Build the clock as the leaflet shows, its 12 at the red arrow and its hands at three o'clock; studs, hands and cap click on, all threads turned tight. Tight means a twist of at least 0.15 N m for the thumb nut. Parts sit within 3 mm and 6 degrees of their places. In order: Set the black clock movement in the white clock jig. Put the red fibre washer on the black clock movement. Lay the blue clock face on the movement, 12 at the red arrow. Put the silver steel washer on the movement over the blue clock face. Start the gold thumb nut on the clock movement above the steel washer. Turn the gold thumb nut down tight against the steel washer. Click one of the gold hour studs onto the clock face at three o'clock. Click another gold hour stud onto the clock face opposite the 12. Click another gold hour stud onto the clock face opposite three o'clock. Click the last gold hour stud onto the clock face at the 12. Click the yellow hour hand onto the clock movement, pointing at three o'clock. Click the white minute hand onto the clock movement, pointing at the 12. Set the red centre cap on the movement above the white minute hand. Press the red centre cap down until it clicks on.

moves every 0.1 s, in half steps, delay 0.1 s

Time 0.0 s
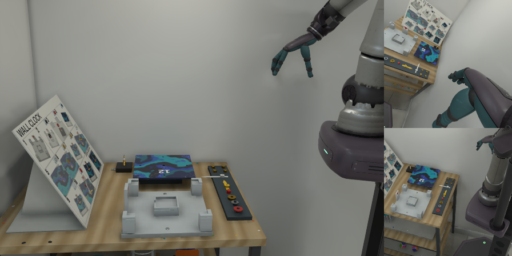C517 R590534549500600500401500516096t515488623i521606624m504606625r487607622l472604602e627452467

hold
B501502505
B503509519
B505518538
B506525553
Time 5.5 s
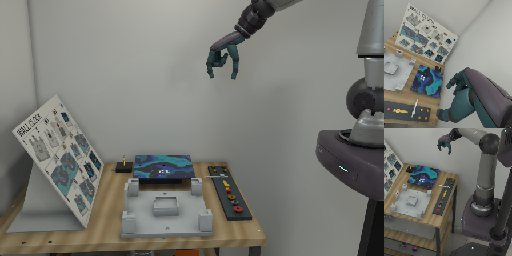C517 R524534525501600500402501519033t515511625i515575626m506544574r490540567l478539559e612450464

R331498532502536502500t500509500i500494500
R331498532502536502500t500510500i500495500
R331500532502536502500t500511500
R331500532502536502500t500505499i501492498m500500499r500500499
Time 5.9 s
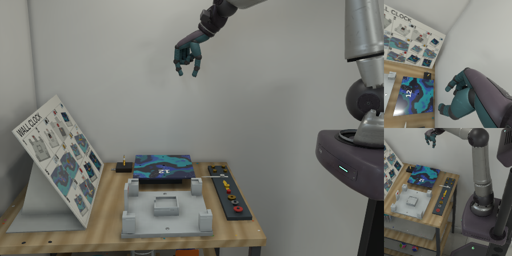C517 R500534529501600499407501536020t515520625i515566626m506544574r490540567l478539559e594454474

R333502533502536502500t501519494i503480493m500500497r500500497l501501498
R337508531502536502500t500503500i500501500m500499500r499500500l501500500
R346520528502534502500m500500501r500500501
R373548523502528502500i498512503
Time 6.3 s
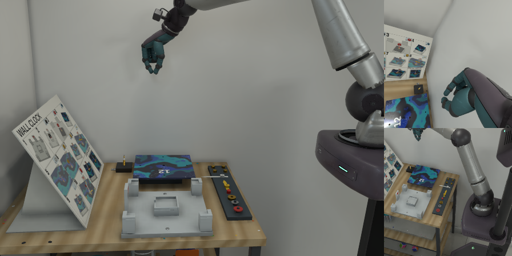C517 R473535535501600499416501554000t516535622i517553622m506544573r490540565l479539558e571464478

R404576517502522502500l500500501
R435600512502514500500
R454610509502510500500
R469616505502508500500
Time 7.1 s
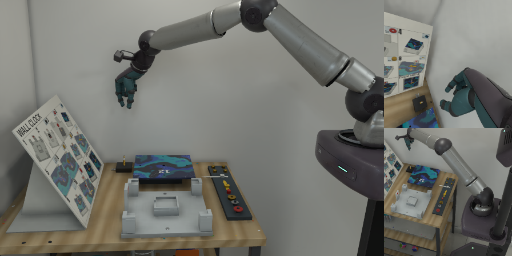C517 R449564539501600500426500568010t515529625i516564625m506544574r490540566l479539560e546488480

R494620501
R496620501502502500500
R498618500
R500618500
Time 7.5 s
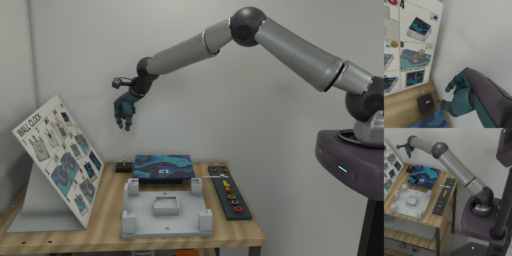C517 R447587540500600500427500568010t515529625i516564625m506544574r490540566l479539560e540498481

R500614498
R502586498
R502550498
hold
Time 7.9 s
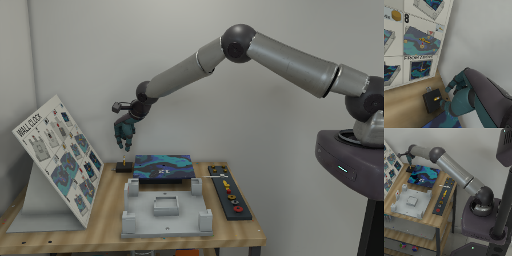C517 R447604540500600500427500569010t515529625i516564625m506544574r490540566l479539560e536508482

R502506498
hold
hold
hold
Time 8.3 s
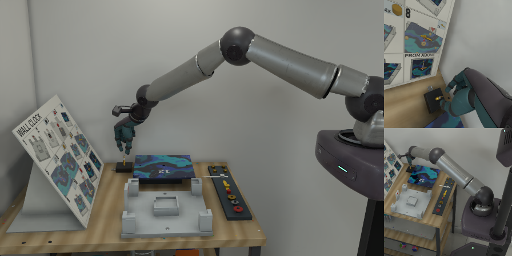C517 R447606539500600500427500569010t515529625i516564625m506544574r490540566l479539560e535510482

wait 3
R504496501
hold
R506496501
R504496499
hold
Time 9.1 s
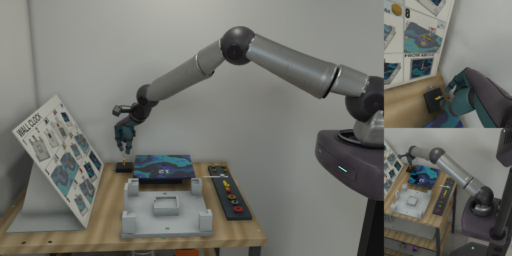C517 R447605540500600500427500569010t515529625i516564625m506544574r490540566l479539560e535510482

hold
hold
R499532504498524500500
R495560507498544500500
R495568503500542500500
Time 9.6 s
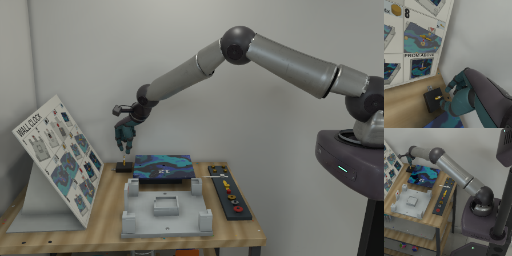C517 R447606540500600500429500570010t515529625i516564625m506544574r490540566l479539560e535510481

R496550501
R500526500
R502514500
R502506500
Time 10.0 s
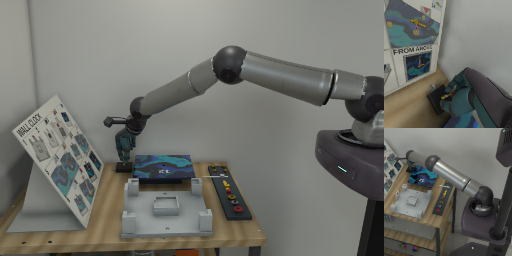C517 R446615540500600500443500582010t515529625i516564625m506544574r490540566l479539560e531522477

hold
hold
hold
Rt500507500i500497501
hold
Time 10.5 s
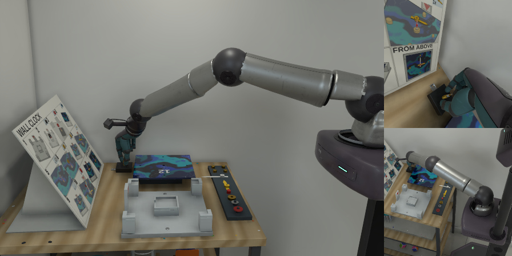C517 R446616540500600500443500582010t515529625i516564625m506544574r490540566l479539560e530523477

Rt500507499i500496500
R502498498t500506500i501493500
Rt500505500i501493500
Ri501494500
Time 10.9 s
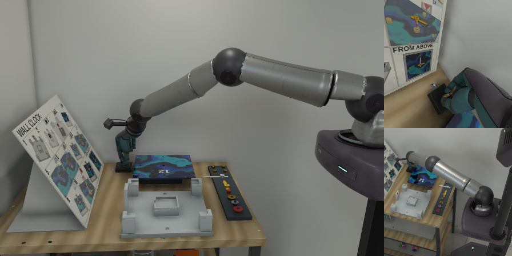C517 R446616540500600500443500582001t515536624i516561626m506544574r490540566l479539560e530523477

Rt500503499i500495499
Rt501510496i502490496m500500498r500501498l500500498
Rt502516493i503484493m500500497r500500497
Rt502518492i503483492m500500497l501500497
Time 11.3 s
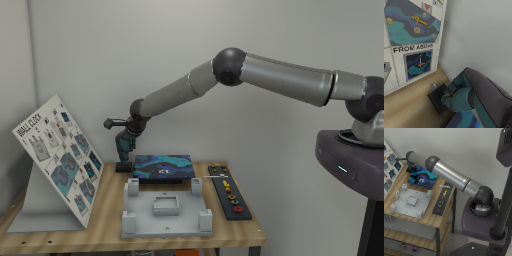C517 R446616540500600500443500582000t515538625i516556626m506544574r490540566l479539560e530523477

R502496500t502518493i502483493m500500497r500500497l501501497
R502490500m500500497r500500497
R502482500m500500497r500500497l500500498
R502468498m500500497r500500497l500500498
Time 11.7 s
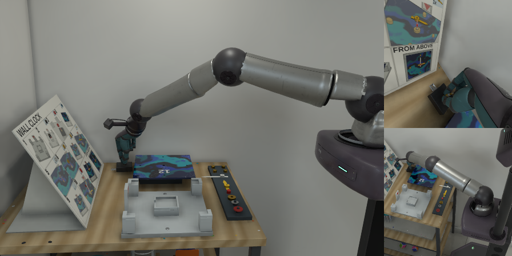C517 R446616540500600500443500582000t515540624i516556625m506544570r491540562l479540556e531523477

R503450496
R508420489m500500497r500500497l500501498
R516396478
R532396450
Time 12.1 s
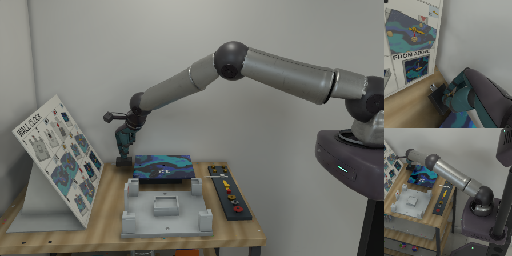C517 R446611540500600500443500582000t515540624i516556626m506544567r491540560l479540554e531517476

R547414422m500500497r499501498l500501498
R560446398
R568472387
R573488382t503516494m500501499r500502499l500501499
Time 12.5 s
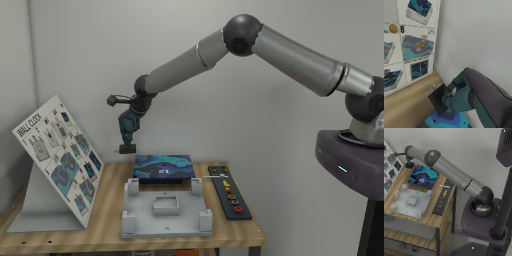C517 R451596532500600500443500582000t515540624i516556626m506544564r490540557l479541552e536501465

R575496380500502500500
R576498378
R574498378
R573498380
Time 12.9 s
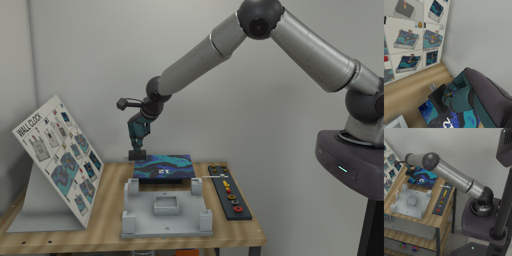C517 R464594510499600500444499583000t515540624i516556626m506545563r490542556l478542551e542491448

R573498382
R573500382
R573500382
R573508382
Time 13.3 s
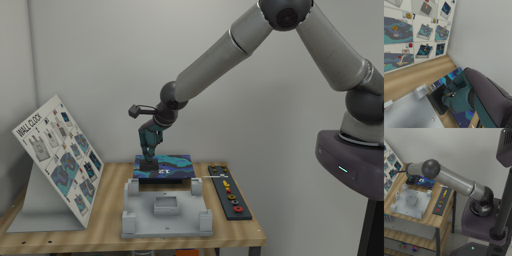C517 R476594491499600500444499583000t515540624i516556626m506545563r490542556l478542551e551486430

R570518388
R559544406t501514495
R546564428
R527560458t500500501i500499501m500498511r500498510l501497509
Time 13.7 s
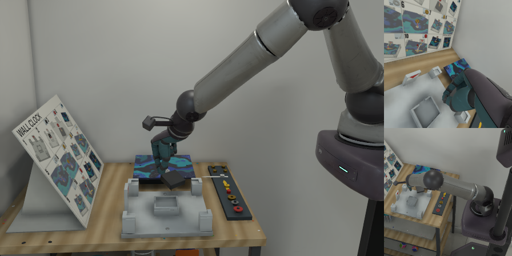C517 R487596472499600501444499583000t515543623i517552624m506545563r490542556l478542551e561486415

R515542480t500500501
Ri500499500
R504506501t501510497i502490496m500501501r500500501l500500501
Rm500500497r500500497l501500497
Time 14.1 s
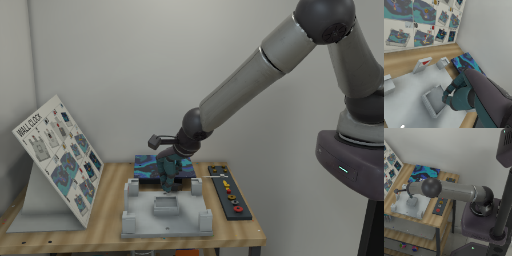C517 R490604466499600501444499583000t515541625i516553626m506543573r490540565l479539559e561492409

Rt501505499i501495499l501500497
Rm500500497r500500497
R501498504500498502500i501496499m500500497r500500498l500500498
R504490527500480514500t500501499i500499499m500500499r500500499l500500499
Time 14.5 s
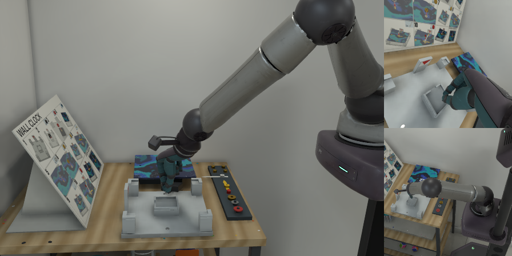C517 R490605466500600500444499583000t515542625i517553626m506543570r490540562l479539556e561492409

R507478556499456530500t500494499i499506499m500500503r500500502l500500501
R513474587504432539500t500488500i498511500m500500505r500500504
R512478603508416540500t500488500i498512500m500500505r500500504e439460644
R511488609512408528500m500500502l500500502e430478665
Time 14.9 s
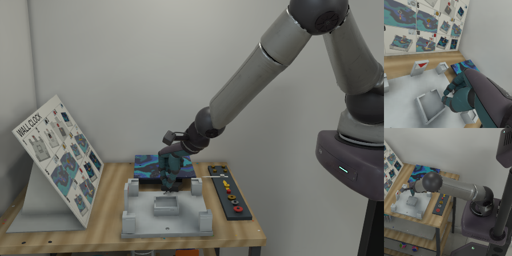C517 R490602473488599500430491571000t515537624i516557625m506543572r490540563l479539557e559486417

R507494608513404508500m500500501e438488677
R506500602512406488500i500501500l500500502e457488673
R503504596513414472500e474492652
R504508590512424461500l500500501e473512607
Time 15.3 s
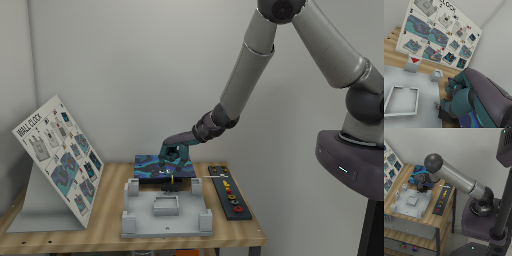C517 R490601490480598498405481526011t515529624i515565626m506543574r490540566l479539559e549483444

R503510569510444465500e476522563
R505512543e482520536
R505510519e493510521
hold
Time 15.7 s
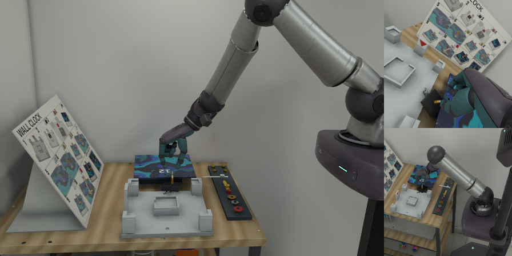C517 R491603502499600499400499491011t515529624i515565626m506543574r490540566l479539559e545485458

hold
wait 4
R502500498
hold
hold
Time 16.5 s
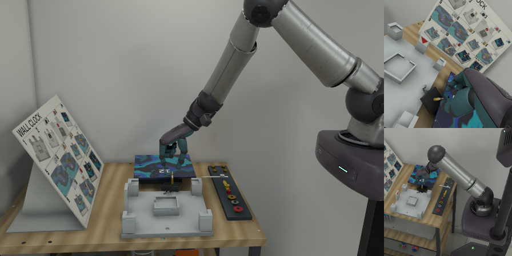C517 R492604503500600500401500489011t515529624i515565626m506543574r490540566l479539559e545485459

hold
R502530500
R502558500500498500500
R502566500
R502550500
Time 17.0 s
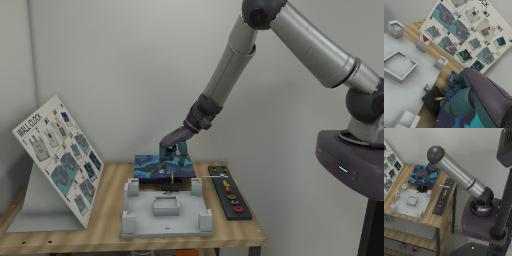C517 R492608503500600500401500489011t515529624i515565626m506543574r490540566l479539559e543488460

R502530500
R502516500
hold
hold
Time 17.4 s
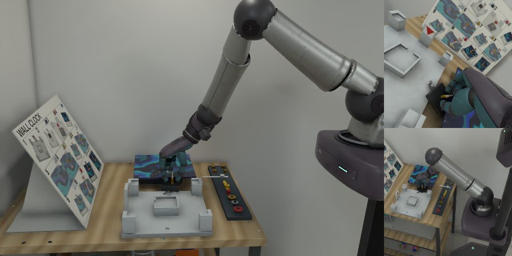C517 R492615503500600500401500488011t515529624i515565626m506543574r490540566l479539559e540493461

hold
hold
Rt500505500i500495500
hold
Rt500505500i500495500
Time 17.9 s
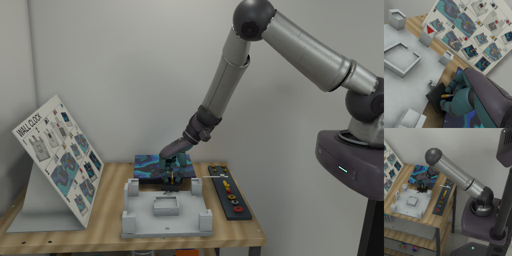C517 R492615503500600500401500488008t515531624i515563626m506543574r490540566l479539559e540493461

Rt500505500i501495500
Rt500504500i501495500
Rt500505500i501495500
Rt500505500i500495500
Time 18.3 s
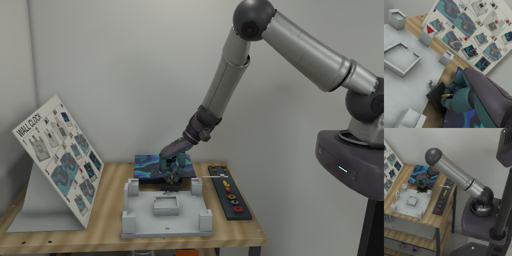C517 R492615503500600500401500488000t515536625i516558626m506543574r490540566l479539559e540493461

Rt500502499i500497499
Rt501506498i501493497m500500499r500500499l500500499
Rt501510496i502489495m500500497r500500497l501500497
R501496494508500501500i502490496
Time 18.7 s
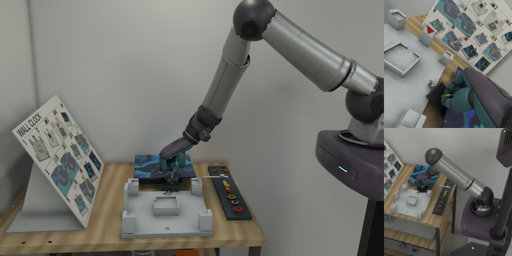C517 R492615503500600500401500488000t515537625i516555626m506543574r490540565l479539559e540493461

R502492486522502503500t501511497m500500497r500500497
R504488474532502505500m500500497r500500497l501500497
R508488465534502503500m500500497
R507490457528502502500i501490497m500500497r500500497
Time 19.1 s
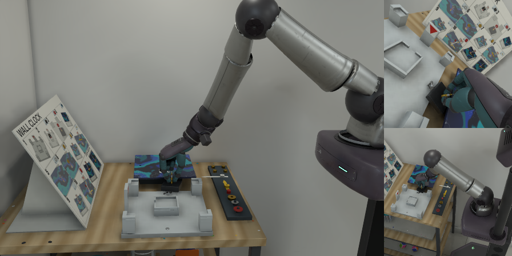C517 R491614501499600508401500489000t515538624i517555625m506544570r491540562l479539556e541492456

R505490456m500500497r500500497l500500498
R504484460508500501500
R502474472i502489496m500500497r499501498l500501498e521480471
R501462482e525470486
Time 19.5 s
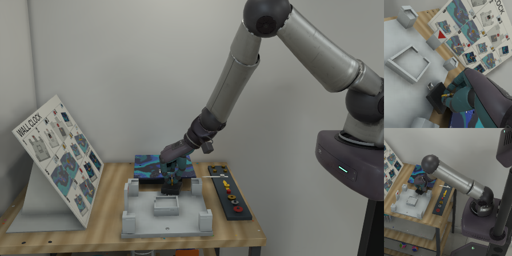C517 R492612494498598521401500489000t515538625i516555626m507544567r491540558l479539553e543490444

R500458488
R499462492m500501498r500501499l500501499
R501476494
hold
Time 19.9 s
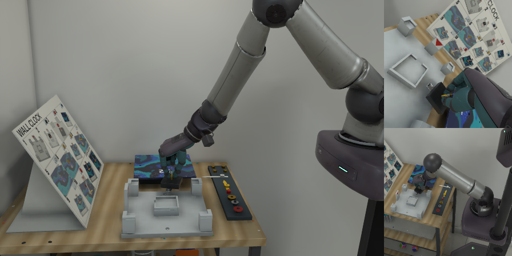C517 R492606492497598521401500489000t515538625i516555626m507544564r490541557l479541552e548485442

Rt502510496r500501499l500501499
hold
hold
R497492479502534500500i502491497r499501499
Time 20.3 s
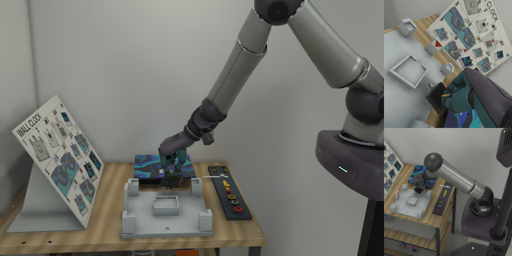C517 R492605492498598521401500489000t515537624i516555626m507545563r490542556l478542551e549484442

R495488457502568502500
R492488432502598502500
R496492424502612502500
R496496422502616502500
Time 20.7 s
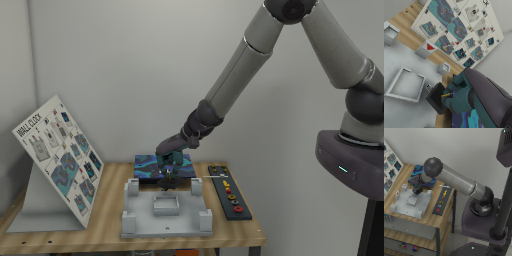C517 R491604485504598521403499525000t515538624i517555626m507545563r490542556l478542550e552483433

R496498420502618502500e523544404
R496502420501618504500e508552426
R498504425502612502500e494556448
R500508445502582502500
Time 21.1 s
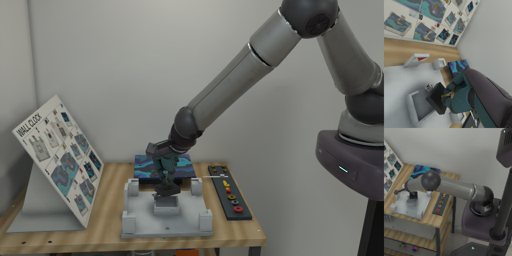C517 R490604473515598515439497579000t515538624i517555626m507545563r490542556l478542550e557489417

R501508468
hold
R502502498
hold
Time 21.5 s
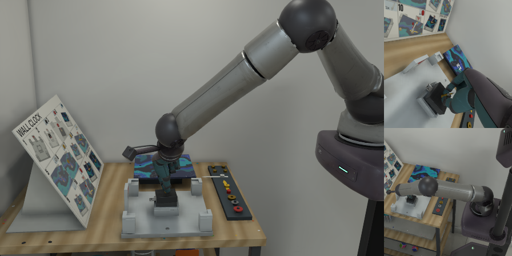C517 R490605467518598511462496593000t515538624i517555626m507545563r490542556l478542550e555495412

R502500502
hold
Rt503510497i500490496r500501500
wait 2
R501498504
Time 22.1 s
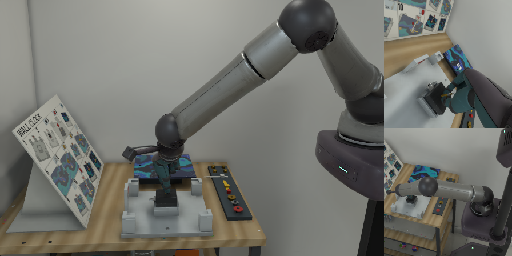C517 R490605467518598511463496593000t516538624i516555626m507545563r490543556l478542550e555496412

hold
Rt500508497i501492497
Rt500505499i501495499r500500501l500500501
Rt500504499i501496499m500500502r500499502l501499502
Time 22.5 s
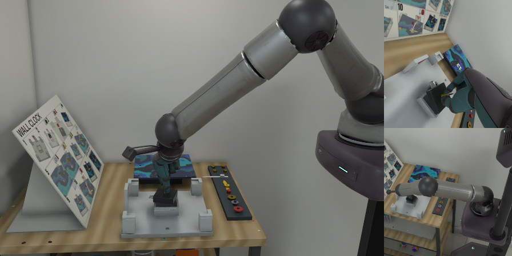C517 R490605467518598511463496593000t517538624i516555625m507545563r490543556l478542550e555496413

Rt500504499m500499503r500499503l501499503
Ri501495498m500499503
R502500502500494500500m500500502r500499502
R504500503502484500500
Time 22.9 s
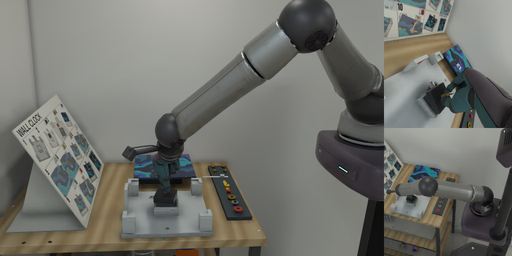C517 R490605467518598511463496593000t516537624i516556626m507544566r490542559l479541553e555496413

R504500501504476499500
R504500501506470499500
R504502499506468499500
R504502501506466501500
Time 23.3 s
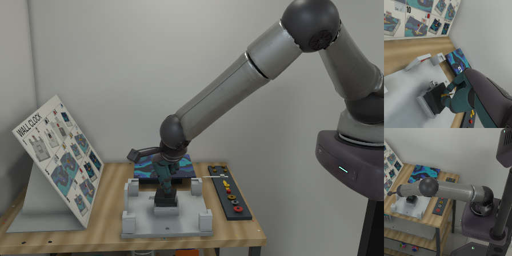C517 R490605467517597515453495588000t516537624i516556626m507544567r490541560l479541554e557495411

R504502501504472501500
R504500501502482500500t499504499m500500501l500499501
hold
hold
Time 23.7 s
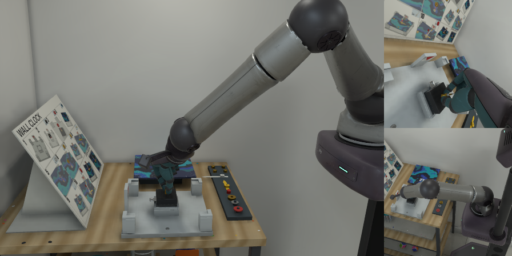C517 R490606467514597520439492579000t516537624i516556626m507544567r490541560l479541554e559495409

hold
R502498500507512509500
R502500498513522518500
R504504499515522519500
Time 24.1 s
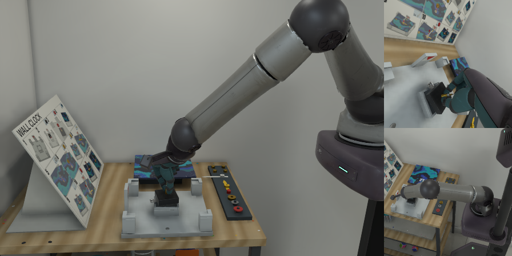C517 R490606467513597521439491579000t515537624i517556626m507544568r490541560l478540554e559495408

R504508499510514514500t500506498i500494498
R509506497m500500499l501501500
R511506496500502500500i501494498
R509504497495500493500l500501499
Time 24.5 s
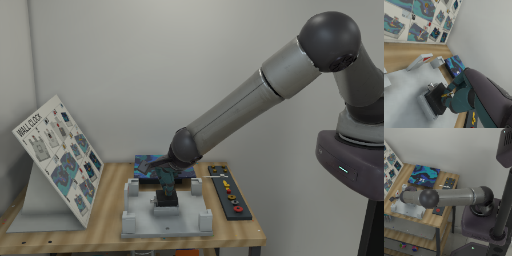C517 R491607467508596526448481584000t515537624i516556625m507544568r490541560l478540554e562503401

R502506500490500486500i501493498r500501499l500500499
R495506505486500484500m500500499
R493508509486500484500
R493506507490500488500
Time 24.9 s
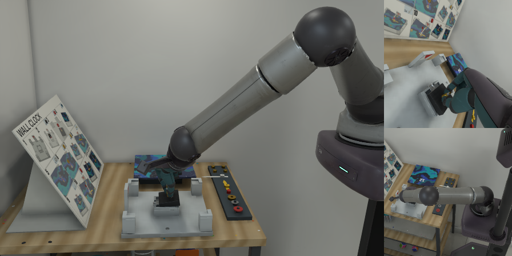C517 R491607466512597523448486584000t515538624i516556626m507544567r490542559l478541554e560500404

R495506505493498493500t501506498i502490497m500500499r500500499
R497504504495500495500t502507498m500500498r500500498l500501499
Rt502508498i502489496r500501498l500501498
R500504502t502509497m500500498r500501498
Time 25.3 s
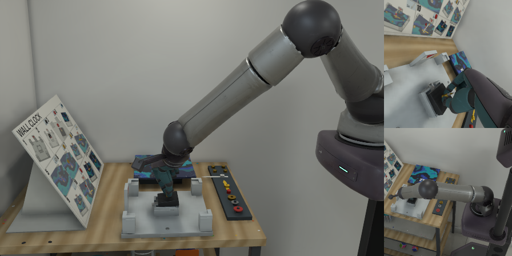C517 R490608467518597518447494585000t515538624i516556626m507544565r490542558l478541553e556497410

hold
hold
R502500502
R500496502
R498496502
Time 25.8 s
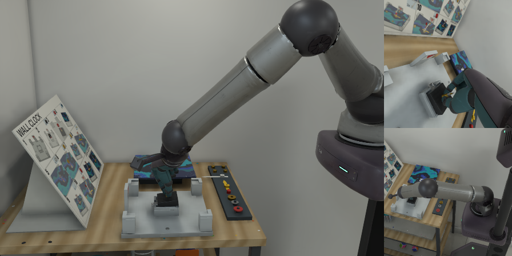C517 R490608467519597517447496585000t515538624i516556626m507545564r490543556l478541551e556497411

R494496501
R493496503t500508498i501491497m500501499
R495498503500500502500t500504499i501494498m499500500
R499502504499500506500i501495498m500500502r500499501l501500501
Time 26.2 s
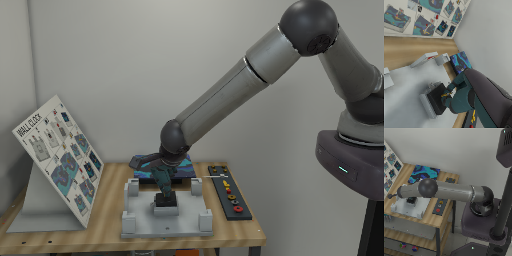C517 R489608467519597517447496585000t515538624i516555626m507545564r490543556l478541551e555497411

R504504503498500512500m500499503r500499502l501499502
R508504501499500516500m500499503r500499503
R510504502499500516500l500499502
R508504501498500512500t502506498
